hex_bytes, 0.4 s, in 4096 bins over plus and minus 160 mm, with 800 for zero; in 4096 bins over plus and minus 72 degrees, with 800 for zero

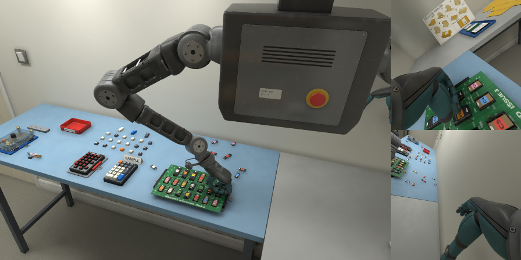R 692 497 941, 1 100 1, -60 0 80, 96, tips 15 -12 123, 21 106 124, 4 106 125, -13 107 122. L 103 782 809, 0 100 0, -94 1 34, 0, tips 17 -38 103, 19 -54 104, 7 -44 73, -10 -41 65. Base. Camera 803, 1 52 85, 100 -1 0

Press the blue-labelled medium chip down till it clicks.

8008008008008008000008008008008008008008008008008008008007FC7FD76D800800800FFF7FE8137FD7F67E37FD8007FF7EC8008007EF800800800
